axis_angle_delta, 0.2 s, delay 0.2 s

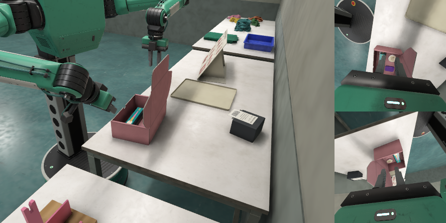R 605 -265 1015, -14 65 -75, -99 -15 5, 26. L 506 118 1043, -2 0 -100, 95 32 -2, 27. Base. Camera 1131 -714 1422, -46 72 -52, 82 57 5

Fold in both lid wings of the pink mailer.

right position: 6.3 3.2 -0.1; rotation: 0.37 -0.13 0.92 10.3
left position: 4.7 3.3 1.1; rotation: 0.79 0.59 0.14 0.2
base: 0.0 0.0 0.0
